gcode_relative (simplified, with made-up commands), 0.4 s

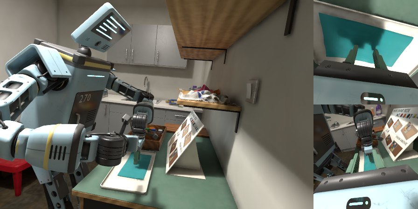R 407 -229 1020, -9 98 -17, 100 9 1, 39. L 396 -39 834, -1 1 -100, 6 -100 -1, 45. Base. Camera 613 -847 1259, -17 97 -15, 98 18 9

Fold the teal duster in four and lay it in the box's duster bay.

T2 G91 G1 X-0.3 Y0.0 Z-3.6
